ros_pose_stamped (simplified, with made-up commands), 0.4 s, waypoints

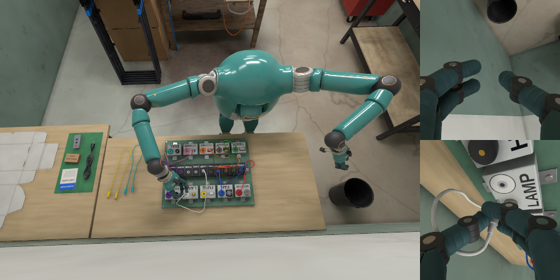R 554 -372 919, 38 40 -83, -90 37 -24, 0, tips 0 -8 144, 12 0 144, -12 14 148. L 448 421 1018, 19 61 -77, -87 46 15, 18, tips 0 18 145, 12 -17 146, -12 -18 147. Base. Camera 690 -234 1951, -38 1 -93, 3 100 -1
right_pose: {position: {x: 0.5537, y: -0.3718, z: 0.9192}, orientation: {x: -0.561, y: 0.776, z: 0.052, w: 0.285}}
right_gripper: {position: 0.0000}
right_thumb: {thumb_x: 0.0000, thumb_y: -0.0076, thumb_z: 0.1440}
right_index: {index_x: 0.0115, index_y: -0.0003, index_z: 0.1440}
right_middle: {middle_x: -0.0115, middle_y: 0.0141, middle_z: 0.1478}
left_pose: {position: {x: 0.4481, y: 0.4213, z: 1.0180}, orientation: {x: -0.464, y: 0.818, z: 0.233, w: 0.250}}
left_gripper: {position: 0.0183}
left_thumb: {thumb_x: 0.0000, thumb_y: 0.0179, thumb_z: 0.1450}
left_index: {index_x: 0.0115, index_y: -0.0172, index_z: 0.1465}
left_middle: {middle_x: -0.0115, middle_y: -0.0178, middle_z: 0.1468}
base: {forward: 0.0000, left: 0.0000, turn_left: 0.000}

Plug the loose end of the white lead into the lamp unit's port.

right_pose: {position: {x: 0.5538, y: -0.3718, z: 0.9082}, orientation: {x: -0.560, y: 0.776, z: 0.051, w: 0.285}}
right_thumb: {thumb_x: 0.0000, thumb_y: -0.0013, thumb_z: 0.1412}
right_index: {index_x: 0.0115, index_y: -0.0025, index_z: 0.1426}
right_middle: {middle_x: -0.0115, middle_y: 0.0011, middle_z: 0.1428}
left_pose: {position: {x: 0.4481, y: 0.4213, z: 1.0179}, orientation: {x: -0.463, y: 0.818, z: 0.233, w: 0.250}}
left_gripper: {position: 0.0185}
left_thumb: {thumb_x: 0.0000, thumb_y: 0.0182, thumb_z: 0.1450}
left_index: {index_x: 0.0115, index_y: -0.0173, index_z: 0.1468}
left_middle: {middle_x: -0.0115, middle_y: -0.0182, middle_z: 0.1469}
base: {forward: 0.0000, left: -0.0001, turn_left: 0.000}
